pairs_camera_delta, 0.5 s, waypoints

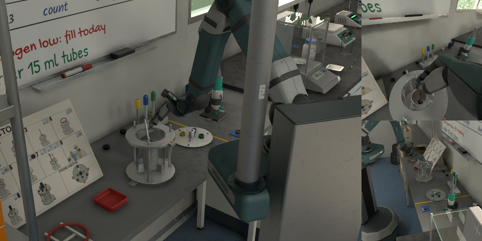R -98 8 1651, -70 64 31, 3 -41 91, 0, tips 15 36 124, 18 53 126, 6 43 72. Base. Camera 956, 2 -89 -45

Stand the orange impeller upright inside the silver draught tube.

position x=-5 y=-8 z=+33 rotation rx=-15.4 ry=+8.2 rz=-6.5 grip=+15 thumb thumb_x=+0 thumb_y=-10 thumb_z=+0 index index_x=-2 index_y=+15 index_z=+0 middle middle_x=+0 middle_y=+0 middle_z=+2 | base forward=+0 left=+0 turn_left=+0.0
